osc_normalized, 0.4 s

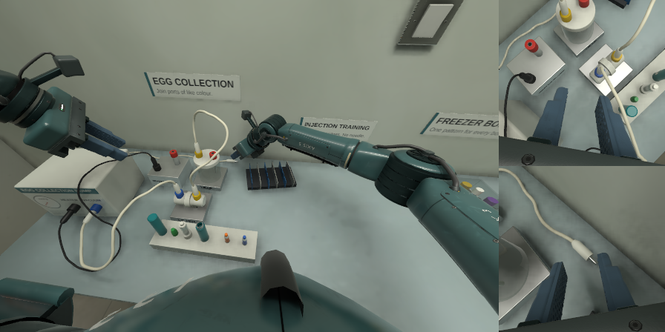R 601 113 68, 35 54 -76, 83 -56 -1, 34. L 367 320 253, 39 -31 -86, -81 -57 -16, 31. Base. Camera 111 10 482, 72 9 -69, 12 -99 0

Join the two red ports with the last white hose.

[0.081, 0.154, -0.164, 0.014, 0.003, 0.002, 0.45, 0.000, 0.000, 0.000, 0.000, 0.000, 0.000, 0.45, 0.000, 0.000, 0.000]
